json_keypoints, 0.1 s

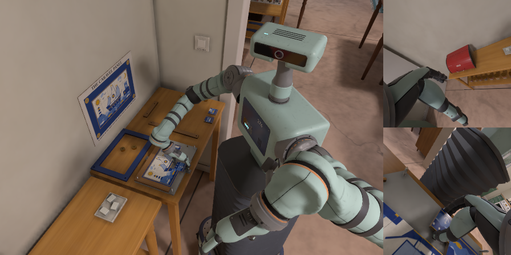R 295 -209 24, 0 0 -100, -76 65 0, 46, tips 12 8 105, 18 66 106, 4 67 105. L 378 415 575, 0 0 -100, -100 0 0, 81, tips 13 10 103, 18 -89 104, 3 -90 105. Base. Camera 511 601 1092, -23 -68 -70, -95 31 0
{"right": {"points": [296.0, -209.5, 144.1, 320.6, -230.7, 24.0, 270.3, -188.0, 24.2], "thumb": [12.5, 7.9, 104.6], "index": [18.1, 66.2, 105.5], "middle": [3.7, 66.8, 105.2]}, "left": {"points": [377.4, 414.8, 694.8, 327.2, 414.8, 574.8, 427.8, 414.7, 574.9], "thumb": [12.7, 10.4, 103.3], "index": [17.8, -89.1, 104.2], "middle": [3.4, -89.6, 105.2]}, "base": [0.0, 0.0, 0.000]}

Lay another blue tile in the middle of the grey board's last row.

{"right": {"points": [295.9, -209.2, 143.1, 322.1, -231.8, 23.1, 269.4, -187.0, 23.1], "thumb": [12.6, 6.5, 104.6], "index": [18.0, 67.6, 105.5], "middle": [3.7, 68.2, 105.2]}, "left": {"points": [377.8, 414.6, 694.8, 327.5, 414.7, 574.8, 428.1, 414.6, 574.9]}}
